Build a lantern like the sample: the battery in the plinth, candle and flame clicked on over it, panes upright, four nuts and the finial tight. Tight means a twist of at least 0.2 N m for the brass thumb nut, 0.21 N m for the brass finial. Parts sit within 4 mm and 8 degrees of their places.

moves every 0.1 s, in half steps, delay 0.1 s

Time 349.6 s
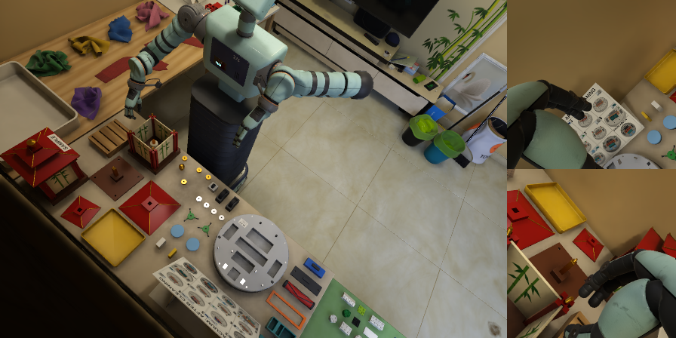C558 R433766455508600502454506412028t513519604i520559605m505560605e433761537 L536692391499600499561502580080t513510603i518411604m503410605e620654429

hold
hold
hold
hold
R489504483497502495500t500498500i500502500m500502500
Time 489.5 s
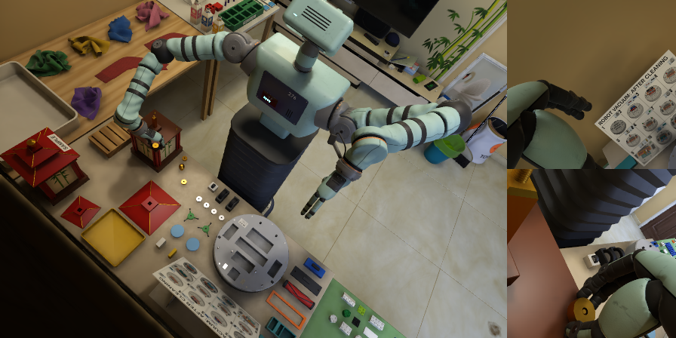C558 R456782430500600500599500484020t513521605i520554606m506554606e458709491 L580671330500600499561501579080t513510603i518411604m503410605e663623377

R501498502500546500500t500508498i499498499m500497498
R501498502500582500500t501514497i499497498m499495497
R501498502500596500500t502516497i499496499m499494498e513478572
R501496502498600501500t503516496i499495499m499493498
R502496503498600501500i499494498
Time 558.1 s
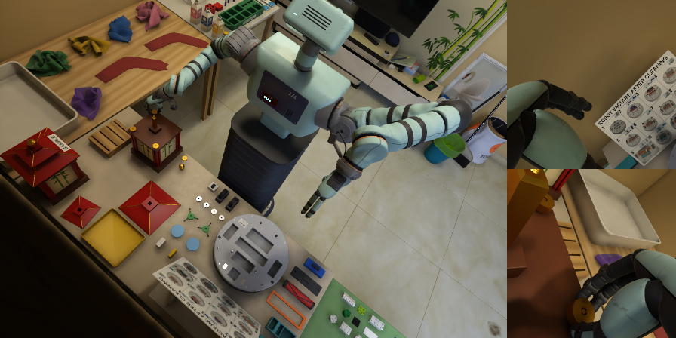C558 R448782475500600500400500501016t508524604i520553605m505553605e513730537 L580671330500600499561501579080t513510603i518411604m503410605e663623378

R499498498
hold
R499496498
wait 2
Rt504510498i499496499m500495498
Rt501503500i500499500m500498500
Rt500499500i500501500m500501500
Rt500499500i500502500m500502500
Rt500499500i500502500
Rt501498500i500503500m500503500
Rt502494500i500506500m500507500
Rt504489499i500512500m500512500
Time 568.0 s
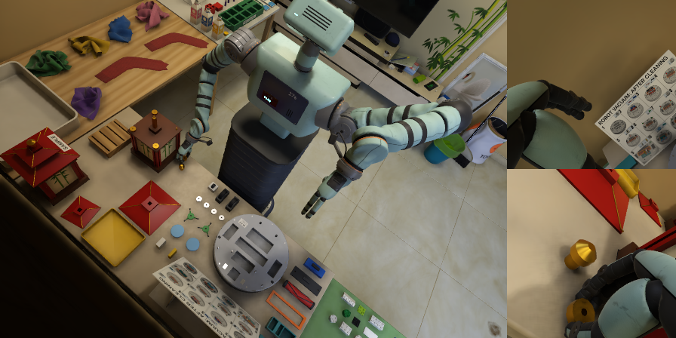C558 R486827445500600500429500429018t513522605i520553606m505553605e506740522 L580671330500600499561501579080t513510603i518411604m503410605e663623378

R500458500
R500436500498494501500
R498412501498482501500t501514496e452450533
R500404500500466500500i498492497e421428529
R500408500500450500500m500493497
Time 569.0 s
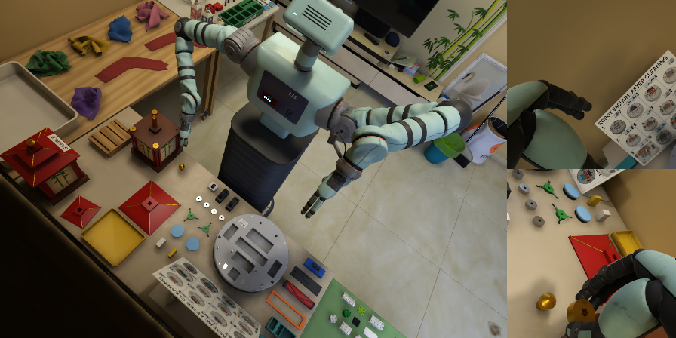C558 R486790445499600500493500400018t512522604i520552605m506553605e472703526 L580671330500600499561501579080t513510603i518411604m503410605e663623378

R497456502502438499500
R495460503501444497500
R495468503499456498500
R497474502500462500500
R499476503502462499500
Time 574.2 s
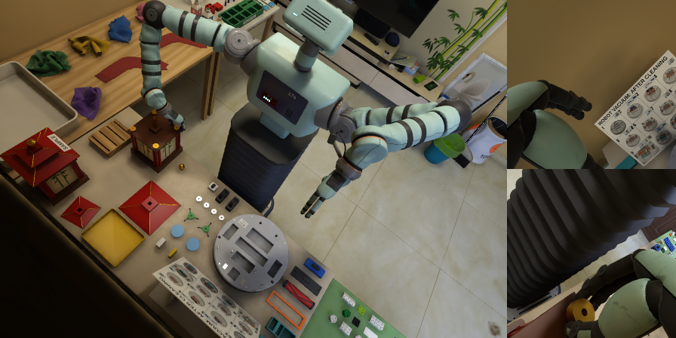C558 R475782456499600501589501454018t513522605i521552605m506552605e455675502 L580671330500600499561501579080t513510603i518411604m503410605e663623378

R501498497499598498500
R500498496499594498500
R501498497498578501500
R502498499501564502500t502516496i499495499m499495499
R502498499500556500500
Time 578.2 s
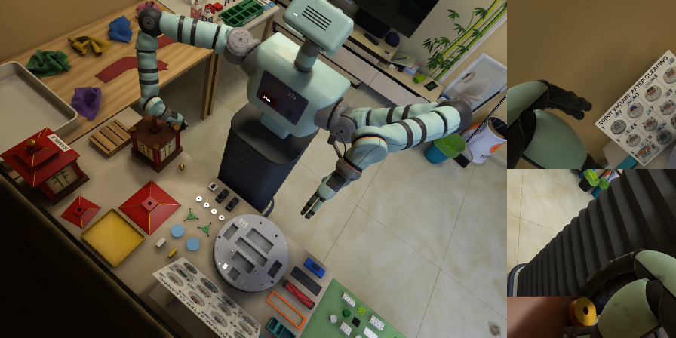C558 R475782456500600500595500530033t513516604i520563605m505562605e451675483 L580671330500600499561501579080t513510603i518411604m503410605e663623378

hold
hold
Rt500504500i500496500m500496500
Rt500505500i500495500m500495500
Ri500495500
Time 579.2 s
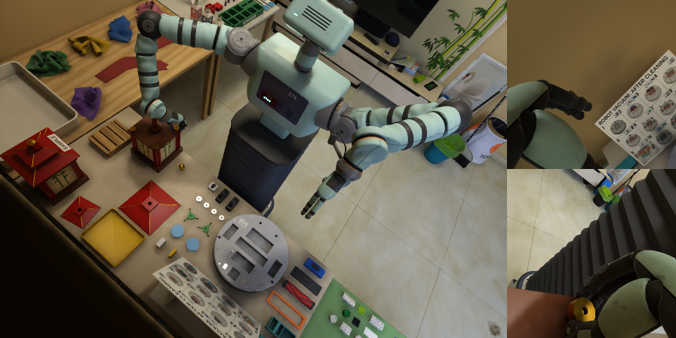C558 R475782456500600500595500532020t513522605i521555606m505556606e451676482 L580671330500600499561501579080t513510603i518411604m503410605e663623378

Rt500510497i499496498m500495498
hold
Ri499495499
Rm500495498
R503496501
Rt500509498
R503496501498516501500
R503498501498556501500
R503498501500586500500
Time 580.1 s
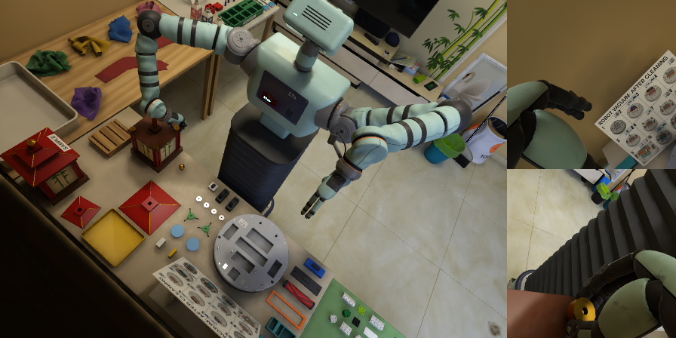C558 R475782456499600500598501522018t513523604i520554605m505555605e451676487 L580671330500600499561501579080t513510603i518411604m503410605e663623378

R503496501499596498500t501511497
R502498499497600499500t501512497i499495499m500494499
R502498499498600501500t501514496i499494498m500494498
R502496499500598500500
R501498497499594498500
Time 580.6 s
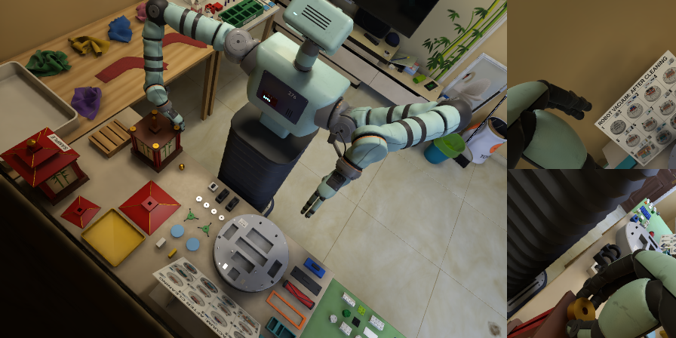C558 R475782456500600500575500434018t513523604i520553605m506554605e457675506 L580671330500600499561501579080t513510603i518411604m503410605e663623378

R501498497497588499500
R502496499498572501500
R502498499500556500500
R502498499500550500500
R503498498498556501500
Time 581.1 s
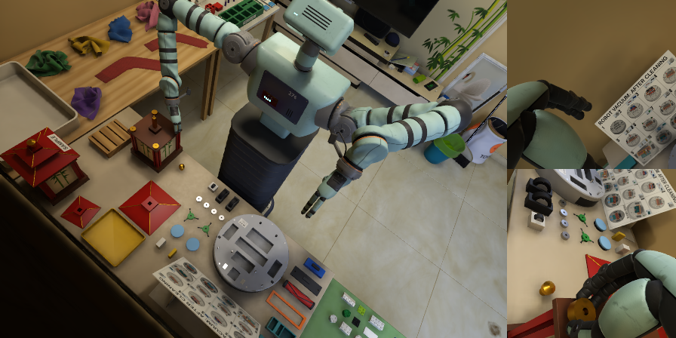C558 R475782456501600501514500401018t513523604i520553605m506554605e465680523 L580671330500600499561501579080t513510603i518411604m503410605e663623378

R501498497498576501500
R501498497498592501500e563574564
R502498499499600503500
R500498500499600503500
R501498497499600503500e581622519
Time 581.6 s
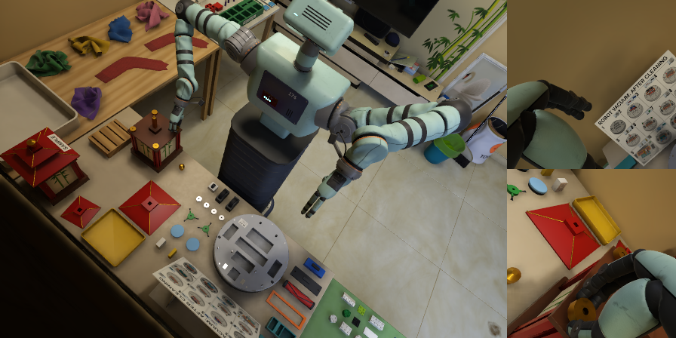C558 R475782456501600500446501416018t512524604i520554605m506555605e478695535 L580671330500600499561501579080t513510603i518411604m503410605e663623378

R501498497501588502500
R501498497500548500500
R501498497498514501500
hold
Rt503513497
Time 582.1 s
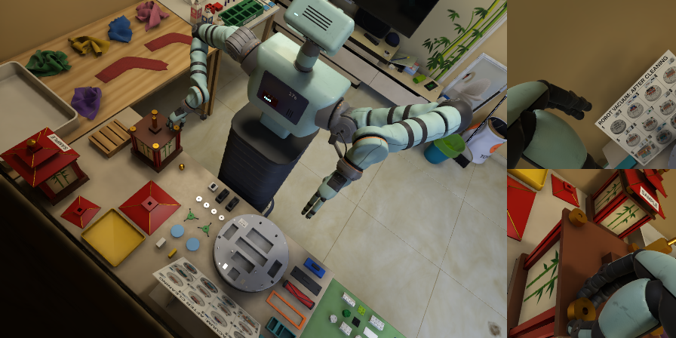C558 R475782456500600500408500461018t512524604i520554605m506555605e493716537 L580671330500600499561501579080t513510603i518411604m503410605e663623378

hold
hold
R498498497
hold
R500498496
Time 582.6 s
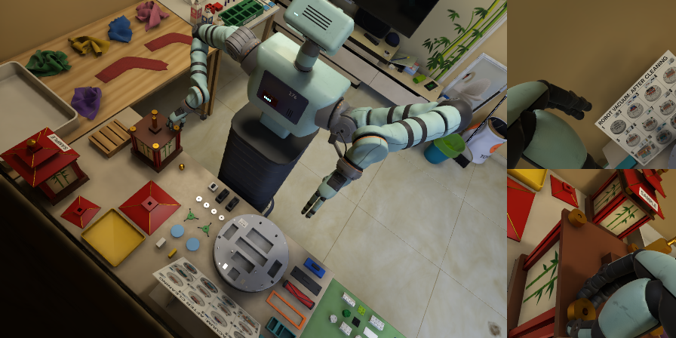C558 R475782456500600500408500461018t513523605i520553605m506554605e492717537 L580671330500600499561501579080t513510603i518411604m503410605e663623378

hold
hold
R498498497500498500500t502509498i499497500m500496499
R498498497500494500500t500502500i500499500m500499500
R498498497500492500500t500499500i500501500m500501500
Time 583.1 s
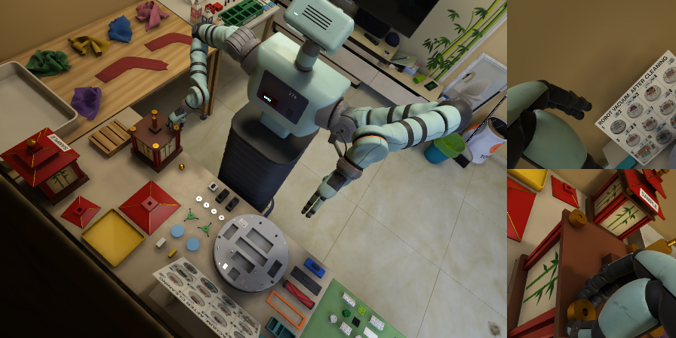C558 R475782456500600500408500460019t513523605i520553605m506554605e492716537 L580671330500600499561501579080t513510603i518411604m503410605e663623378

R499498498500486500500t500499500i500502500m500502500
R499498498500454500500t500499500i500503500m500503500
R499498498500420500500t500499500i500503500m500503500
R497498499500404500500t500495499i500506500m500506500e422384481
R498498501500402500500t500495499
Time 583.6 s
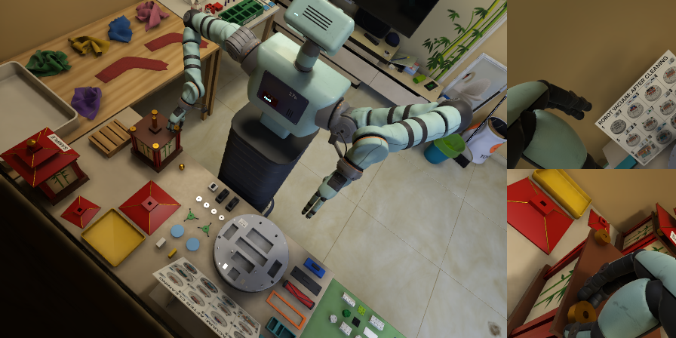C558 R475782456499600500443500418027t513518605i520558605m506559605e479697536 L580671330500600499561501579080t513510603i518411604m503410605e663623378

R500498500499400498500i500504500
R502496499499404498500t500499500i500502500
R500494500499424498500t500501500
R498494501499444498500
R498496501500454500500
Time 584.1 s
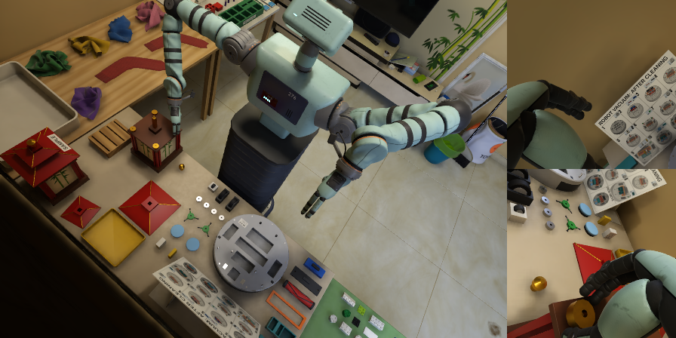C558 R475782455499600499517499401033t513516604i520562605m506562605e464680522 L580671330500600499561501579080t513510603i518411604m503410605e663623378

R500496500500454500500
R503496501502442499500e465472430
R503496501502424499500
R499498503502410499500
R499500503503404501500
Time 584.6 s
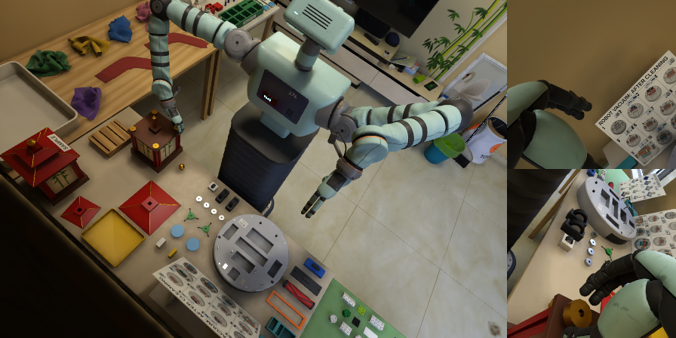C558 R475781455500600498565499424033t513516604i520562605m506562605e457674508 L580671330500600499561501579080t513510603i518411604m503410605e663622378

R500498500503402501500
R500496500503400501500e483506428
R501496502503402501500
R501498502503402501500e489510434
R500496500501424502500e493508452
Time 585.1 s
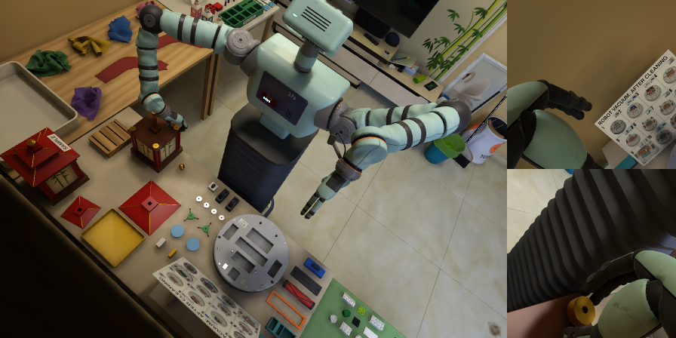C558 R475782456501600499599499517033t513516604i520562605m506562605e451675485 L580671330500600499561501579080t513510603i518411604m503410605e663623378

R500498500501464502500
R500498500501490502500
hold
hold
hold
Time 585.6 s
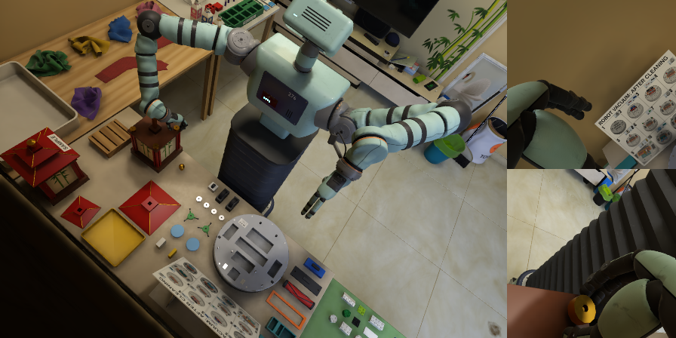C558 R474782456500600500595500532033t513516604i520562605m506562605e451676482 L580671330500600499561501579080t513510603i518411604m503410605e663623378

R503496501
R504496502
R503496505
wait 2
R503498501
Rt500503500i500497500m500497500
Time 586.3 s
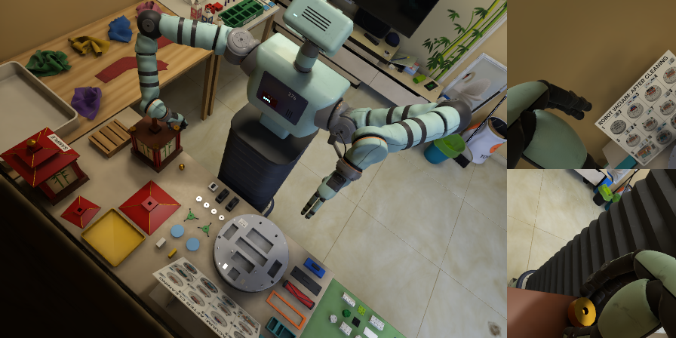C558 R475782456500600500595500532033t513516604i520562605m506562605e451675482 L580671330500600499561501579080t513510603i518411604m503410605e663623378

Rt500505500i500495500m500495500
Ri500495500m500495500
Rt500504500i500495500m500495500
Rt500504500i500495500m500495500
Ri500499500m500495500
Rt500499500i500499500m500499500
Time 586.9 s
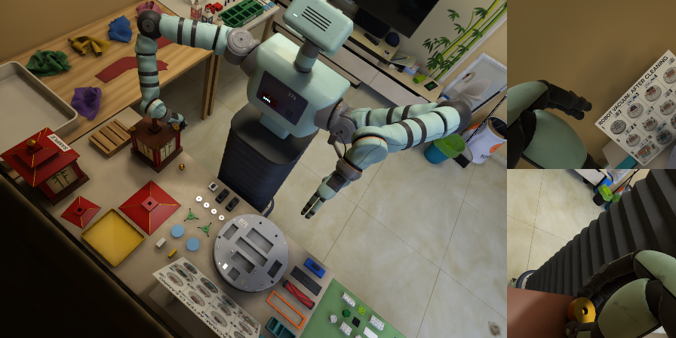C558 R475782456500600500595500532021t513522604i520555606m506555606e451676482 L580671330500600499561501579080t513510603i518411604m503410605e663623378

Rt500504499i499497499m500498499
Rt500509498i499494499m500496498
Rt500508498i499495499
Rt501508498m500495498
Ri499495498
Rt501508498
hold
R501496502500506500500
R503498501500542500500t501509498i499494499
R503498501500580500500m499495498
R501498502500596500500t501510497
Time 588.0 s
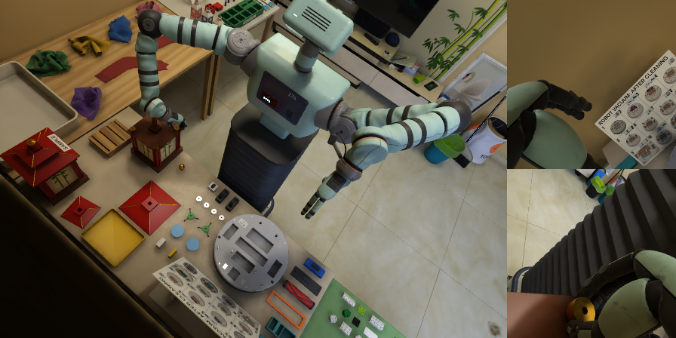C558 R475782456500600500599500510018t513523604i520555605m506554605e452676489 L580671330500600499561501579080t513510603i518411604m503410605e663623378

R501498502499600498500t502512497i499493498
R503496501497602499500
R503496501498600501500
R503498498500598500500
R503498498497596499500
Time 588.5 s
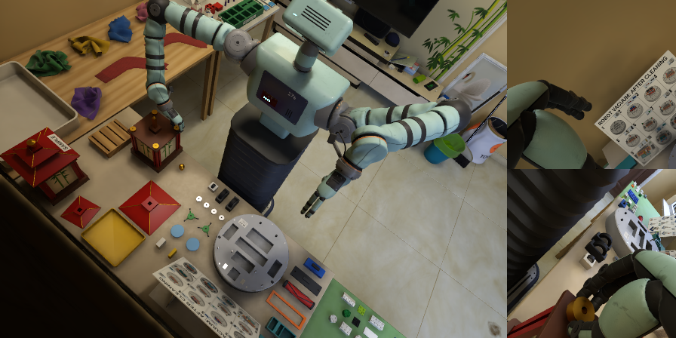C558 R475782456500600500573500432017t512524604i520554605m505553604e456675505 L580671330500600499561501579080t513510603i518411604m503410605e663623378

R503496501498580501500
R503496501500562500500
R503498498500556500500
R503498498500560500500
R503498498498578501500
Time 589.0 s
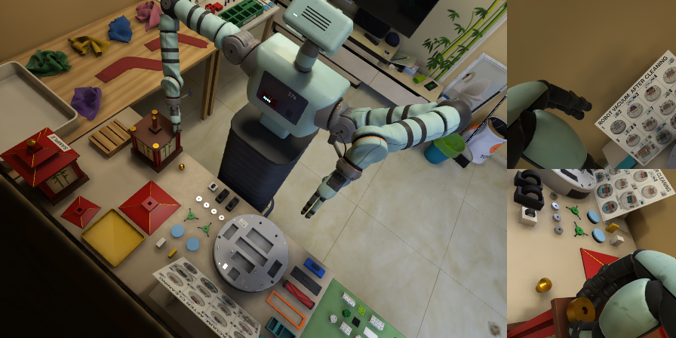C558 R475782456500600501505501400017t511523604i520554605m505553604e467682525 L580671330500600499561501579080t513510603i518411604m503410605e663623378

R502498499498594501500t505512496
R502498499498600501500
R503498498498602501500
R501496497499602503500
R501496497501588502500
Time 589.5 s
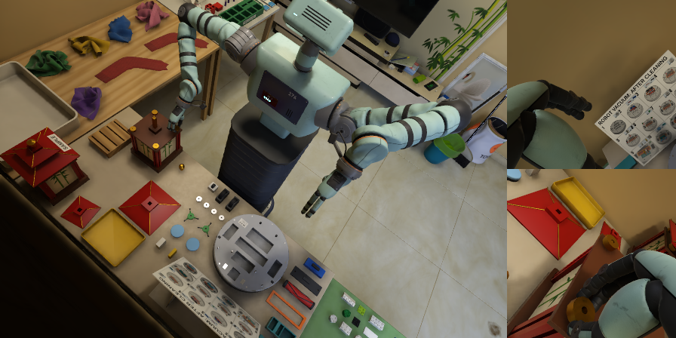C558 R475782457501600500425500434017t512523604i520554605m505553604e485707537 L580671330500600499561501579080t513510603i518411604m503410605e663623378

R503498498501550502500
R502498496
hold
hold
R500498500
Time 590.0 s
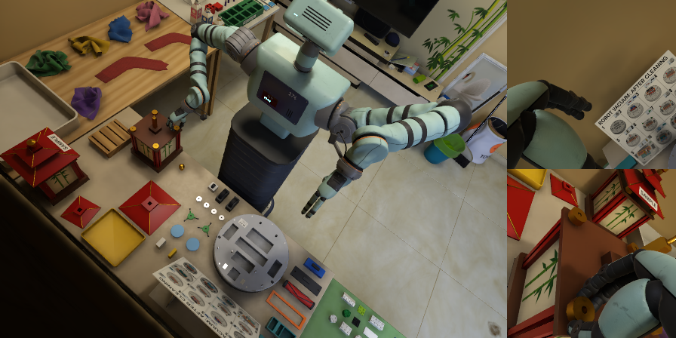C558 R475782457500600500408500461017t512524604i520554605m505553604e491716537 L580671330500600499561501579080t513510603i518411604m503410605e663623378

hold
hold
hold
R501498497500498500500t502509498i499494498m500498500
R500496496500494500500t501503500i500498500m500499500
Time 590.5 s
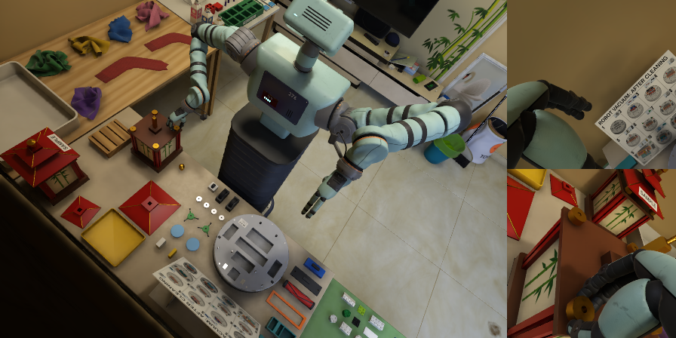C558 R475782457500600500408500461017t513524604i520554605m505553604e491716537 L580671330500600499561501579080t513510603i518411604m503410605e663623378

R500496496499492498500t500499500i500501500m500501500
R501496497500486500500t500499500i500502500m500502500
R501498497500454500500t501499500i500502500m500502500
R501498497500420500500t501498500i500503500m500503500
R502496499500404500500t500495500i500506500m500506500
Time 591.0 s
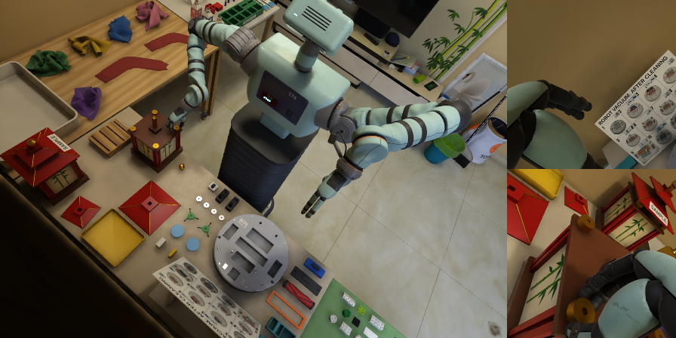C558 R475782456500600500422500437022t513521604i520556605m505555605e482703537 L580671330500600499561501579080t513510603i518411604m503410605e663623378

R500498500500402500500t500494500m500507500
R500498500501400497500t500497500
R500496500501404497500m501502500
R498494501499424498500
R500496500499444498500
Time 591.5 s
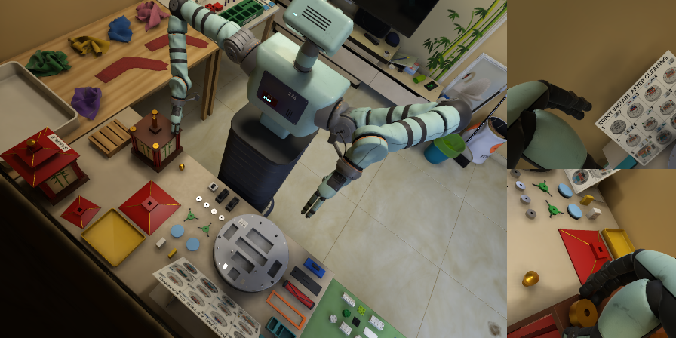C558 R475782456499600500502500400033t513516604i520562605m505562605e467682525 L580671330500600499561501579080t513510603i518411604m503410605e663623378

R500496500499452498500
R498494501500452500500
R501496502500440500500e466472432
R503498501502422499500
R501498502503410501500
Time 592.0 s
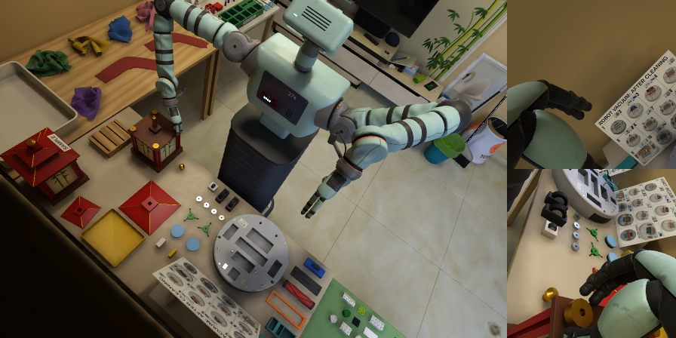C558 R475782456500600498553498415033t513516604i520562605m506562605e457674507 L580671330500600499561501579080t513510603i518411604m503410605e663623378

R499498503503404501500e474494426
R499498503503402501500
R501498502503400501500e482508431
R500496500503400501500
R500498500504402502500e488510429
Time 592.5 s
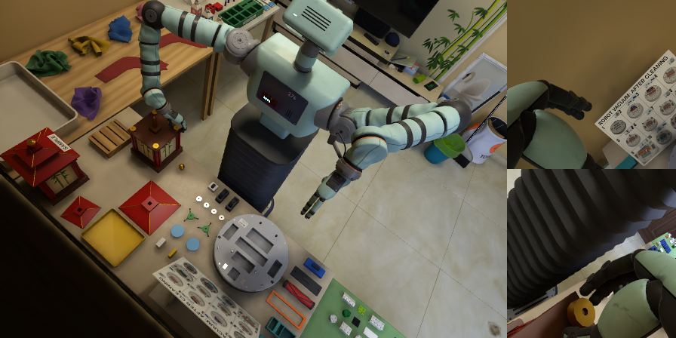C558 R475782456501600499600499491033t513516604i520562605m506562605e452675488 L580671330500600499561501579080t513510603i518411604m503410605e663623378

R500498500501428502500
R502496499501468502500
R503496501
R501498502
Ri500499500
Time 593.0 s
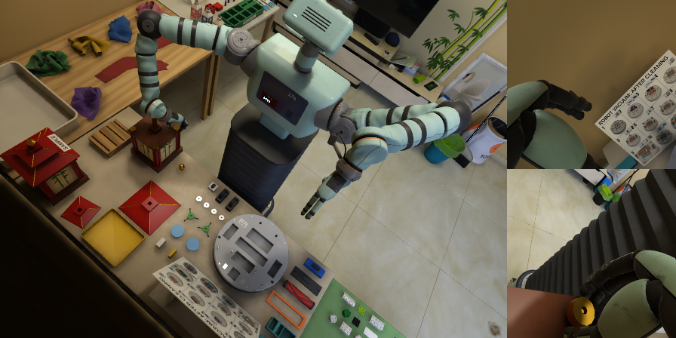C558 R475782456500600500595500532033t513516604i520562605m506562605e451675482 L580671330500600499561501579080t513510603i518411604m503410605e663623378

Rt500505501i500495500m500496501
R503498501
Rt500505500i500495500m500495500
Rt500506500i500494500m500494500
Rt500505500i500495500m500494500
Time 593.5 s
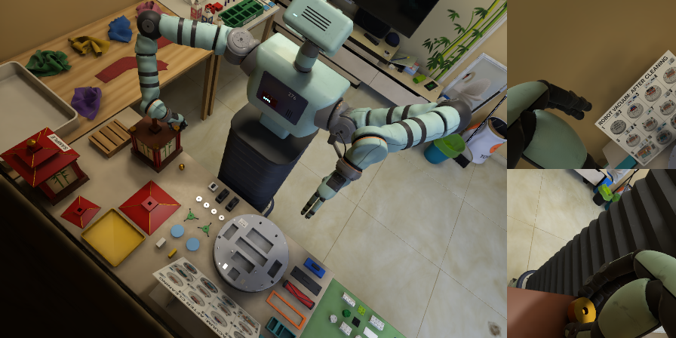C558 R475782456500600500595500532023t513521605i520557605m506557605e451676482 L580671330500600499561501579080t513510603i518411604m503410605e663623378

Rt499500500i500494500m500495500
Rt500504499i499497499m500498499
Rt501510497i499496498m499497498
Rt501516495i499494497m499495497
hold
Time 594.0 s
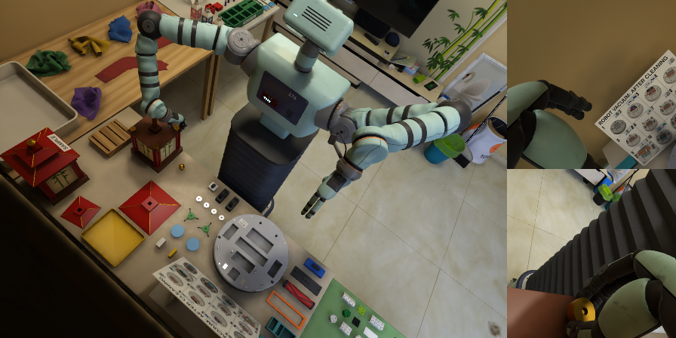C558 R475782456500600500595500532018t512523605i520554605m505554605e451676482 L580671330500600499561501579080t513510603i518411604m503410605e663623378

Ri499492498m500494498
Rt502514496
hold
Rm500493497
R503496501500526500500
R503496501500566500500
R503498501499592498500
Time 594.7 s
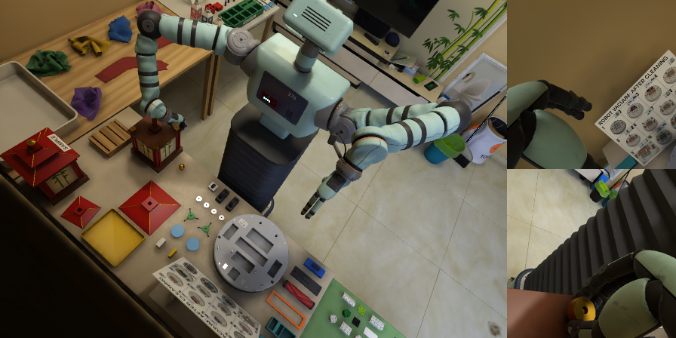C558 R475782456500600500599500517017t513524604i521554605m505553605e451676487 L580671330500600499561501579080t513510603i518411604m503410605e663623378

R502498503497600499500
R503496501498600501500
R503496501500600500500
R502496499499598498500
R503496498497594499500
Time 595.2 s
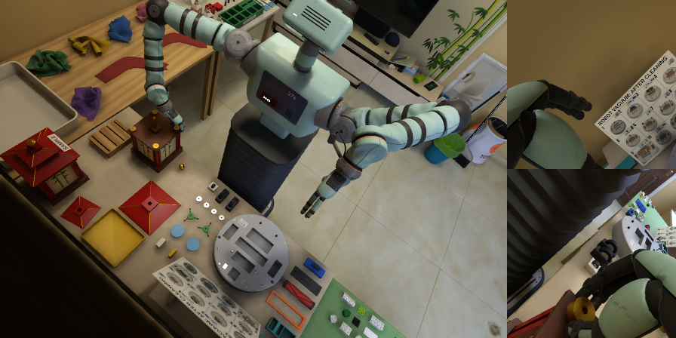C558 R475782456500600500572500430017t512523604i521553605m505553605e457675507 L580671330500600499561501579080t513510603i518411604m503410605e663623378

R503496498498584501500
R503498501500566500500t503515496m500496499
R504498500500556500500
R503496498500552500500
R503498498498562501500
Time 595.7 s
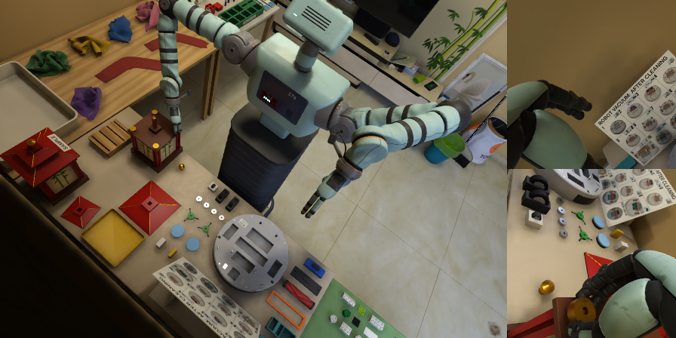C558 R475782456500600501511501401017t511523604i520553605m505553605e466681523 L580671330500600499561501579080t513510603i518411604m503410605e663623378

R503498498498582501500
R502498499498596501500
R502498499498600501500t505515496
R502498499499602503500
R502498496501602502500
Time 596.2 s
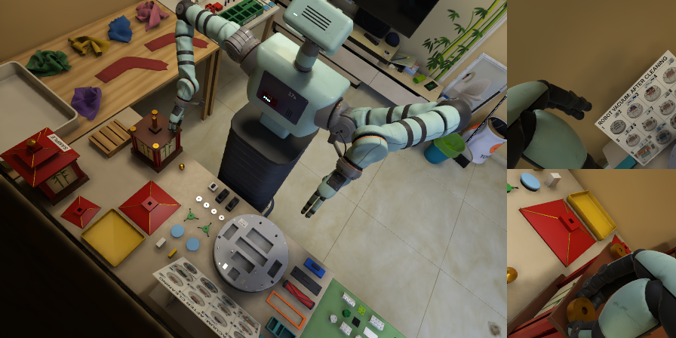C558 R475782456501600500434500425017t512523605i521553605m506553605e482702537 L580671330500600499561501579080t513510603i518411604m503410605e663623378

R503498498500578500500
R503498498500536500500
hold
hold
hold
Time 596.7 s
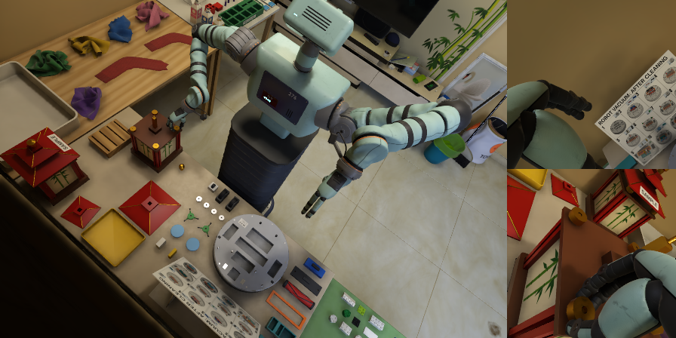C558 R475782457500600500408500461017t513524605i521554605m506553605e492717537 L580671330500600499561501579080t513510603i518411604m503410605e663623378

R501498497500496500500t502507498i499496499m500497499
R501498497500494500500t500499500i500499500m500499500
R502496496500494500500i500501500m500501500
R502496496500486500500t500499500i500502500m500502500
R501498497498452501500t500499500i500502500m500503500
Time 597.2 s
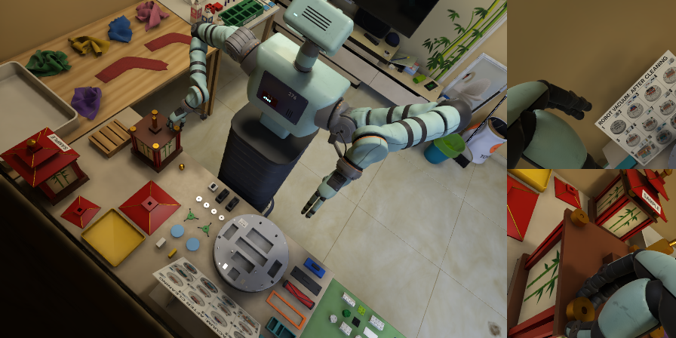C558 R475782456500600500410500457021t513522605i521555606m506554606e490714538 L580671330500600499561501579080t513510603i518411604m503410605e663623378

R501498497498420501500t500498500i500503500m500503500e426392495
R502496499500406500500t500493500i500506500m500507500
R500498500502402499500t500495500
R500498500500400500500t500497500
R500496500499404498500i499501500
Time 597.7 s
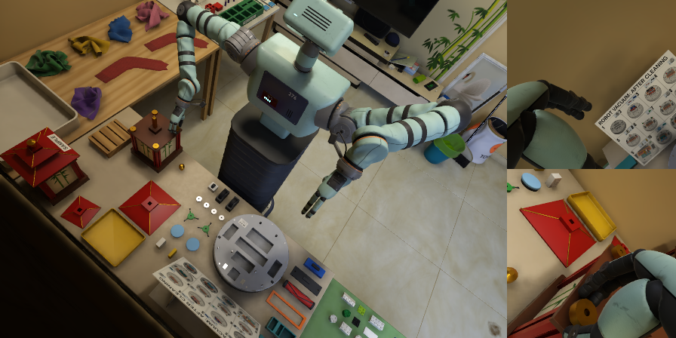C558 R475782456499600500468500405033t513516605i521561606m505562605e472688531 L580671330500600499561501579080t513510603i518411604m503410605e663623378

R498494501501424497500
R497494499499444498500
R500496500499454498500
R500496500500454500500
R502496499500442500500e466472432
